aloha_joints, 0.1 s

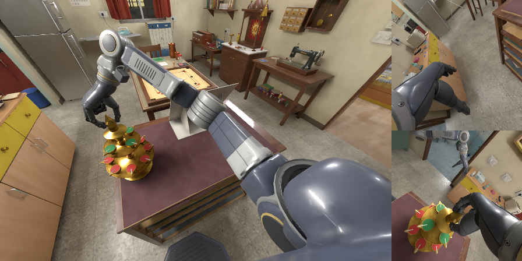R joints -5 94 -53 39 94 -94 -51, 546 95 1144, 0 0 -100, -15 99 0, 29, tips 15 25 124, 24 68 126, 6 69 125, -10 40 65, -21 39 58. L joints 89 60 -53 84 63 -83 -18, 430 557 983, 0 0 -100, -100 -9 0, 96, tips 15 12 123, 21 -106 124, 4 -106 125, -13 -107 122, -28 -104 102. Torso joints 581. Base. Head -25 45. Camera 108 -32 1445, 64 -30 -71, -42 -91 0
[1.545, 1.045, -0.918, 1.460, 1.104, -1.440, -0.315, 1.00, 0.015, 0.012, 0.123, 0.021, -0.106, 0.124, 0.004, -0.106, 0.125, -0.013, -0.107, 0.122, -0.028, -0.104, 0.102, -0.090, 1.646, -0.919, 0.684, 1.634, -1.646, -0.892, 0.30, 0.015, 0.025, 0.124, 0.024, 0.068, 0.126, 0.006, 0.069, 0.125, -0.010, 0.040, 0.065, -0.021, 0.039, 0.058, 0.581, 0.000, 0.000, 0.000, -0.435, 0.784]

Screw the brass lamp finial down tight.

[1.545, 1.045, -0.918, 1.462, 1.104, -1.441, -0.313, 1.00, 0.015, 0.012, 0.123, 0.021, -0.106, 0.124, 0.004, -0.106, 0.125, -0.013, -0.107, 0.122, -0.028, -0.104, 0.102, -0.150, 1.679, -0.913, 0.542, 1.649, -1.720, -1.078, 0.25, 0.015, 0.024, 0.124, 0.024, 0.062, 0.126, 0.006, 0.064, 0.125, -0.010, 0.040, 0.066, -0.021, 0.039, 0.060, 0.581, 0.000, 0.000, 0.000, -0.434, 0.784]
